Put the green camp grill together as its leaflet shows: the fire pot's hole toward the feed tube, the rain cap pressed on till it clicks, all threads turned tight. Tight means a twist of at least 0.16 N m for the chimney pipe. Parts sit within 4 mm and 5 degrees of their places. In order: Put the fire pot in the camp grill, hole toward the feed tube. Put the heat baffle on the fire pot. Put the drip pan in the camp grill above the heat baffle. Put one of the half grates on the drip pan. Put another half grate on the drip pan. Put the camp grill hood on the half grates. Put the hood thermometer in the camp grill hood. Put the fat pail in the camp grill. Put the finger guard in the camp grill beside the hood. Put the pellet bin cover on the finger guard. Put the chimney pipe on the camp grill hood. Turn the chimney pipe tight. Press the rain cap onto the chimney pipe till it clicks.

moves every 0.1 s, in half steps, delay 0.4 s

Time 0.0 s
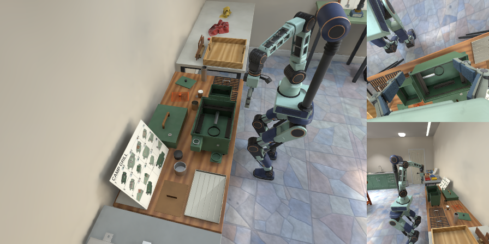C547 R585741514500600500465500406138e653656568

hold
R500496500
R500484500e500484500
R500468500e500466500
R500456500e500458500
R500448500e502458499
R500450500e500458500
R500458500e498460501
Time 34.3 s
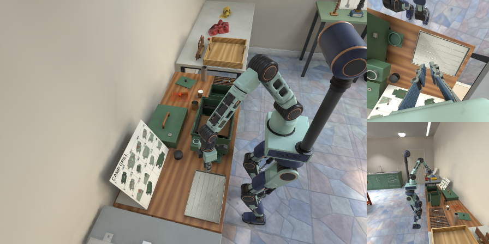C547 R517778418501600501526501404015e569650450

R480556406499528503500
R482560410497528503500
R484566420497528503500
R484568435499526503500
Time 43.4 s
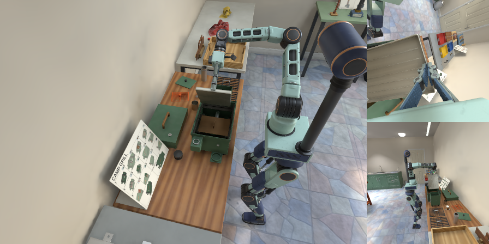C547 R532711506479560423485420441003e634667546

R500496500504500498500
hold
hold
hold
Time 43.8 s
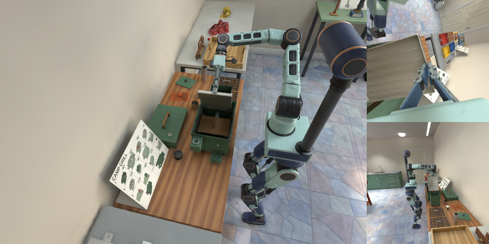C547 R533715507480561423485420441003e634668547

R504502509
R508504518
R512508532500500500500
R515512539498500501500
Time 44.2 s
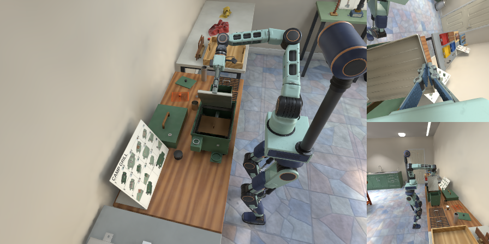C547 R533715507480561424485421441003e633668547

R516516546498500501500e514530516
R517520547499500503500e512532517
R514526542e508524514
R511530530500500500500e505518511
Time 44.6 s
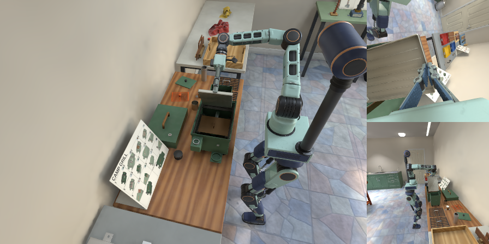C547 R535717512480561423485420441003e635671548

R506528515e502512505
R502522505e501506502
R500512500
R500502500
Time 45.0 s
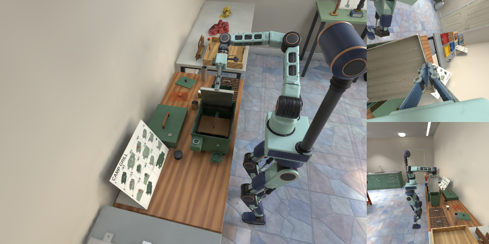C547 R538722522479559422486419443003e637677552

hold
hold
hold
hold
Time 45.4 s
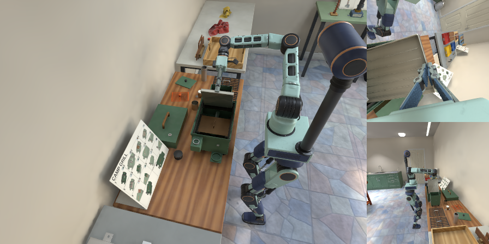C547 R538727523479558421486419444003e637679553

hold
R499500498
R498504496500502500500
R498506496
R499506498501500497500
R499508498
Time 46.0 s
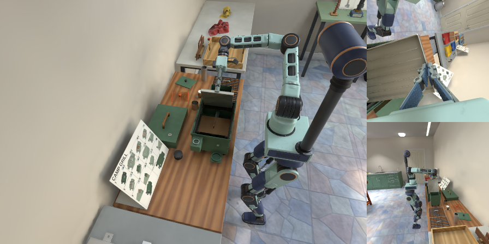C547 R538727523479558422486419443003e637679552

R500508500
R500506500
R500506500
R500508500
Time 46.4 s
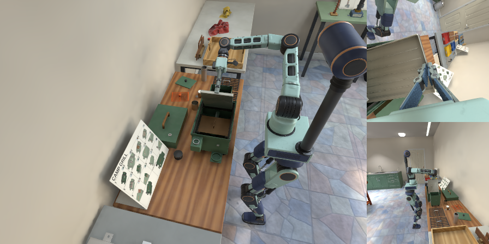C547 R538729522479558421485419444003e637679553

R501498502
hold
hold
hold
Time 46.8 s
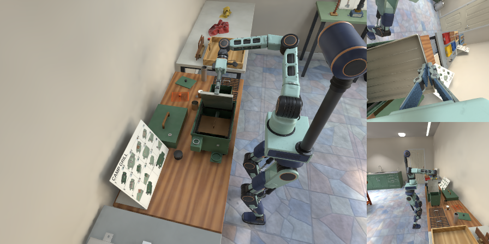C547 R538730521479558421486418444002e636680553

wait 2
R497504493508502499500
R495512483514502496500
R491522469517500495500
R489528459522500495500
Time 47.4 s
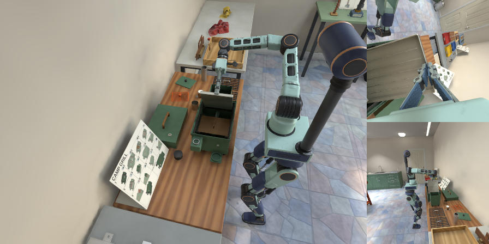C547 R538730522479558421485418444002e637680553

R487534455525500493500
R489538455525500493500
R489540455525500493500
R490542457525500493500
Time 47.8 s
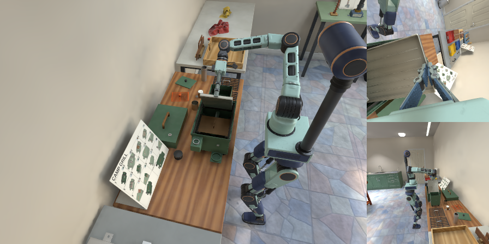C547 R536733516480566427483424437003e635673550

R490546458525500493500e465464474
R492546462525500493500e459466472
R494548466525500493500e452462466
R494550466525500493500e445460461
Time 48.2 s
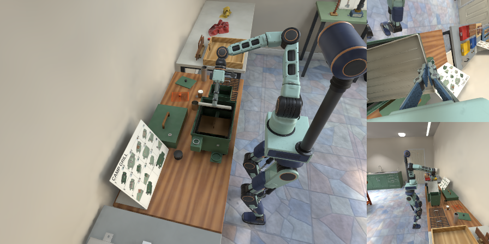C547 R533742506483579441480438424002e629663543

R493554468525500493500e441462456
R494554472525500493500e435464452
R494552476524500494500e436470454
R496548480522500495500e439478455
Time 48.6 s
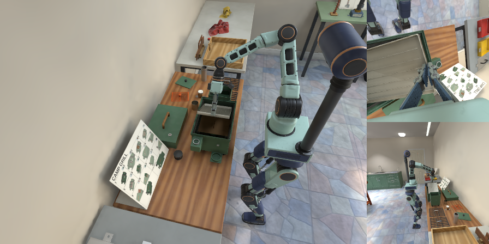C547 R531753497487589456477454414002e619655537

R498540486519500494500e448486462
R499530492514500496500e461490471
R501514497508500499500e480494485
Re493498494
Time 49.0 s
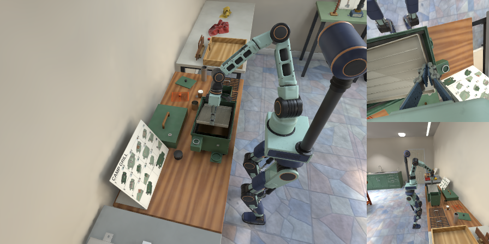C547 R529765491491596473475471407002e605649527

Re501498497
R502498504e500498496
Re500498496
hold
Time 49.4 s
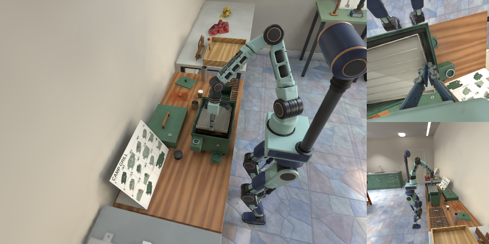C547 R529771489493598481475480405002e599648524

hold
R502512499502498499500
R500524496
R500532496499498498500
R500534496
R500538496
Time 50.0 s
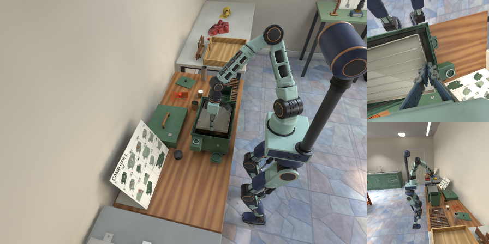C547 R529771489493598480475479405002e599649524

R502538495
R503536497
R501536497496500500500
R502530499
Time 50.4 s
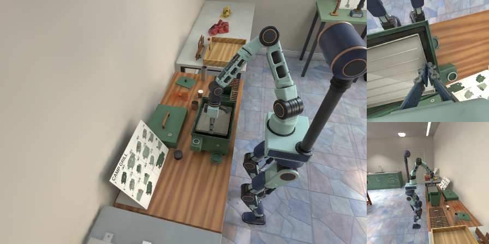C547 R528778487494598481475480405002e593651524

R502522499
R503514501
R503504501
hold
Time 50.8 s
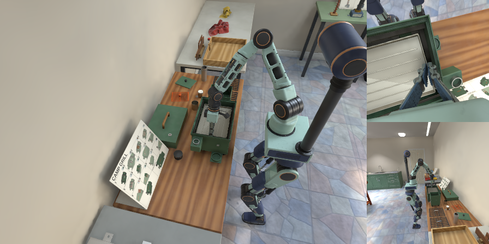C547 R528786486493598480475479405003e587655525

hold
hold
R503502503496500500510
R504502505496500500504
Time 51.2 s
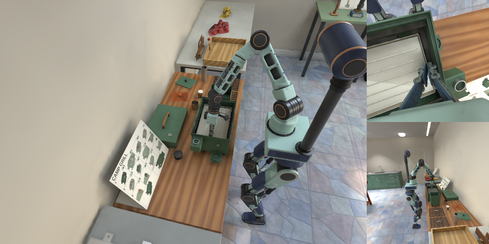C547 R528788486493598480475479405004e586655525

hold
hold
hold
hold
hold
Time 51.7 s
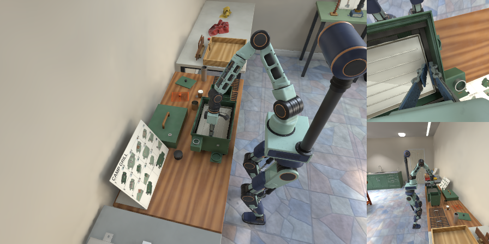C547 R529788487493598479475478406010e587656527

R500476500
R501446502500500500528
R501418508
R504404520
R513412555504500498500e578470494
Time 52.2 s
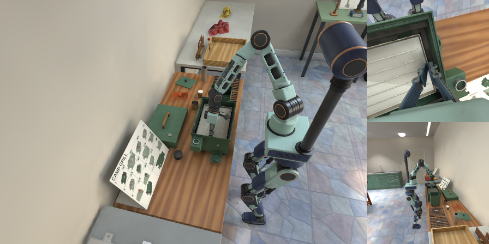C547 R529788487494597479475478406010e589655527

R524430590505500498500
R529444610504500498500
R530456612503500497500
R531462615505500496500e550504515
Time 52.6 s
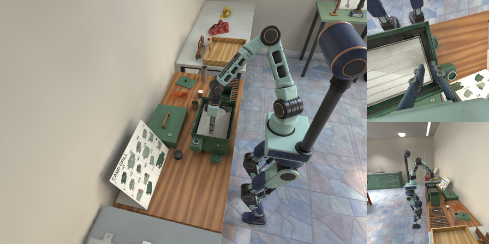C547 R529770490493598480475479406037e603647523

R533466619505500498500e547508517
R534472623505500498500e540510515
R534478621505500498500e528514518
R534484621507502497500e523518523
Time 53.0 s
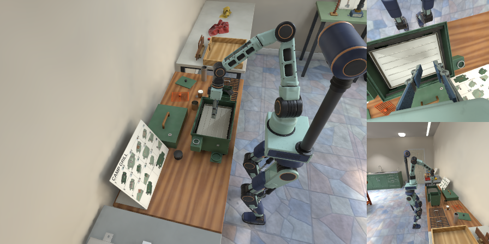C547 R536758513494598483475482405038e617646525

R534488623507502497500
R534494621505500498500
R533500623505500498500
R534508623507502497500e506536539
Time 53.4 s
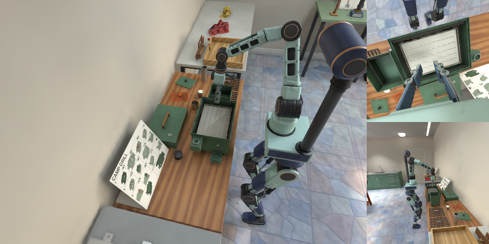C547 R543752540495599487474486404038e625649529

R533518619507500497500e503542542
R532530617507500497500e497546543
R529540616508500499500e493550543
R529554610508500499500e491556543
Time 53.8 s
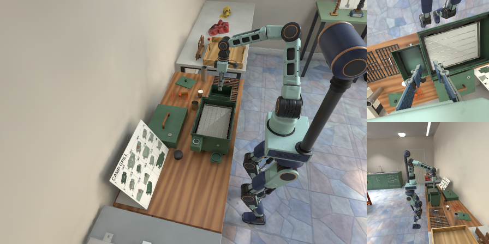C547 R550751567497599490474490404038e627656537

R527568600507502497500e488560542
R524584588e485564541
R520598574506500499500e488566538
R513610553e490568533
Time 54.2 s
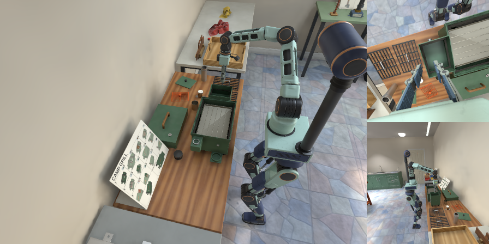C547 R557758593498600494473494404038e626668547

R507616536506500499500e489566529
R503620523506500499500e489564525
R500614511e489558520
R499590503e490544513
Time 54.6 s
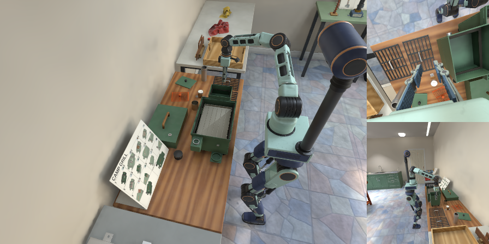C547 R562777611500600497472497404038e623683556

R497564499e493534510
R498534496
R499510498
hold
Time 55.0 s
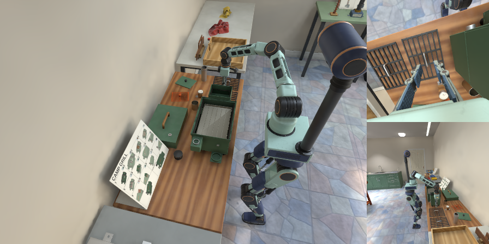C547 R564801615500600499472499404038e620696561

hold
hold
hold
hold
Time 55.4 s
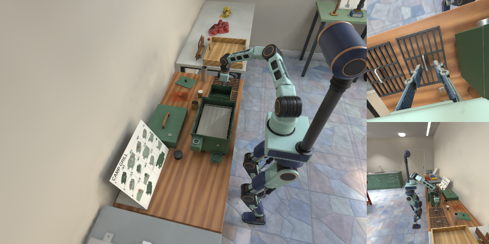C547 R563808615500600500472500404038e620698561

R501510508
R503522516502502499500
R503534512
R502538504
R502534499
R500526500
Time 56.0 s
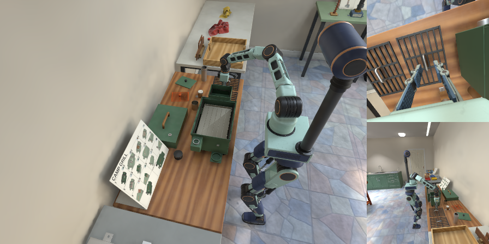C547 R564809616500600500472500404038e619701562

R498514501500500500500
hold
hold
hold
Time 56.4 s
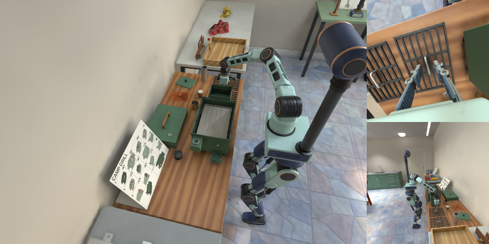C547 R564816617500600500471500404038e618705562

R500498500500500500462
hold
R500500500
hold
hold
